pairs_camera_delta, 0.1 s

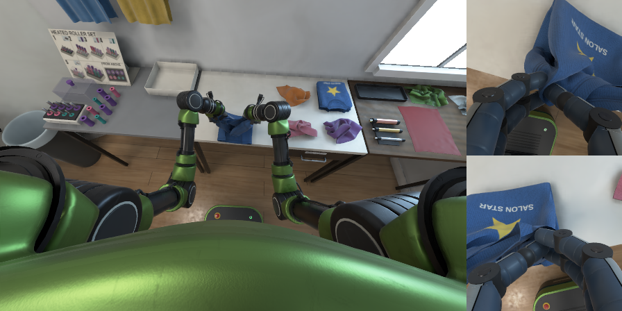R 94 -184 781, 3 -4 100, 97 25 -2, 0, tips 0 -4 143, 12 0 144, -12 6 147. L -73 -186 786, 7 11 99, 98 -17 -5, 0, tips 0 8 146, 12 -5 147, -12 -4 148. Base. Head 3 66. Camera 1600, 0 -41 -91

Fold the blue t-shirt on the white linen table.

R: position x=+0 y=+1 z=-1 thumb thumb_x=+0 thumb_y=+21 thumb_z=-13 index index_x=+0 index_y=-14 index_z=-8 middle middle_x=+0 middle_y=-22 middle_z=-12 | L: position x=+0 y=+0 z=-1 thumb thumb_x=+0 thumb_y=-27 thumb_z=-16 index index_x=+0 index_y=+22 index_z=-12 middle middle_x=+0 middle_y=+23 middle_z=-13 | base forward=+4 left=+0 turn_left=+0.0
